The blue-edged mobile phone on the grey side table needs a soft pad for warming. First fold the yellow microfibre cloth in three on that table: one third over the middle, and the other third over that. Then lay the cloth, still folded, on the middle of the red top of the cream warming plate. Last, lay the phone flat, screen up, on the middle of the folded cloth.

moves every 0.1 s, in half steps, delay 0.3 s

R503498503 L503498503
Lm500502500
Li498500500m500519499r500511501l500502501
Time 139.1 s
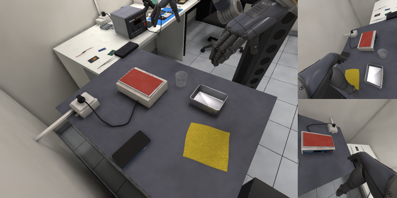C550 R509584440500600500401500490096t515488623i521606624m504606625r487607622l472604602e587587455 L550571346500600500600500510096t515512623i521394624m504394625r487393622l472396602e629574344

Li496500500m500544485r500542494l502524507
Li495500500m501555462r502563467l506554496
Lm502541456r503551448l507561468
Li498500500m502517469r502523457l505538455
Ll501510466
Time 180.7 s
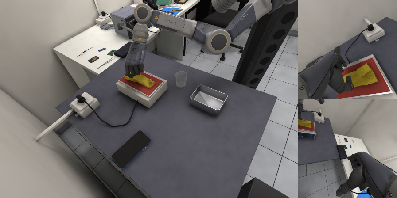C550 R510578491500600500401500490096t515488623i521606624m504606625r487607622l472604602e578571452 L469612384501600502545498589018t516476606i517430608m507457574r490460566l478461560e553588391

Lt499529512i504471509m499446544
Lt500524504i505484503m499449528
Lt498513499i506493499m503460508
hold
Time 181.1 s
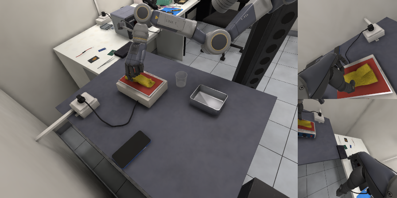C550 R510578491500600500401500490096t515488623i521606624m504606625r487607622l472604602e578571452 L469612384501600502545498589052t518494622i517407625m504445608r490460566l478461560e553588391

Li502498499m502492499
hold
Li500499500m500499500
hold
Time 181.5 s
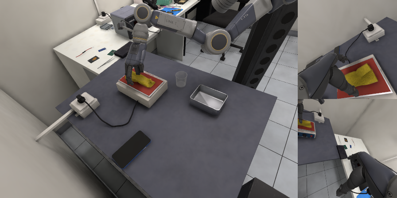C550 R510578491500600500401500490096t515488623i521606624m504606625r487607622l472604602e578571452 L469612384501600502545498589096t516512623i524395624m506395626r490460566l478461560e553588391

hold
L496500510494506503500t500498501i500503501m500503500e499496499
L489500520492510506500t500495501i500504501m500504500
L488500524492510506500i500504501m500505500
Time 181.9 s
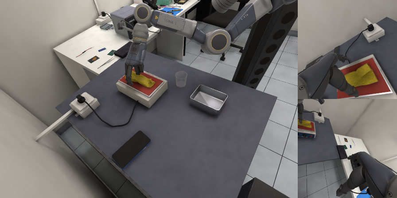C550 R510578491500600500401500490096t515488623i521606624m504606625r487607622l472604602e578571452 L469612384501600502545498589096t515512623i524394624m507394625r490460566l478461560e553588391

L486500526492512506500t500494501m500500501l501500499
L486502526492512506500t500490502i500503501m500502500r500500498l501500498
L488502524492512506500t499497501i500505500m500504500r500500501l501500500
L489502523492510506500m500503500r500500501
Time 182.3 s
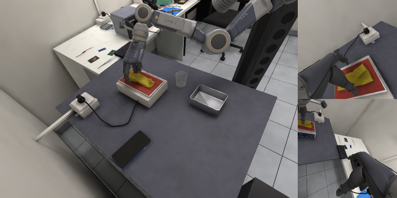C550 R510578491500600500401500490096t515488623i521606624m504606625r487607622l472604602e578571452 L466612388497600496551505586095t515508624i524398625m506398625r490460566l478461560e553588391

L488502524492510506500t500498499i500503499m500504499r500500501l500500501
L488500524492512506500t500496499i500503500m500504500
L489502523493510504500t500495499i500505500m500504500
L493512513496506504500t500500499i500505500m500505500
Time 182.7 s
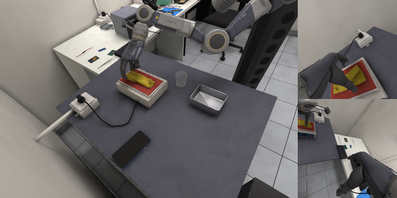C550 R510578491500600500401500490096t515488623i521606624m504606625r487607622l472604602e578571452 L463613393493599490558512581086t515503625i524404626m506401626r490460566l479461560e553590393

L499522504t500497500i500504500m500505500
L503524500i500503500m500505500
L504522501m500501500
L503514503t500493500i500504500m500503500r500500498l500500498
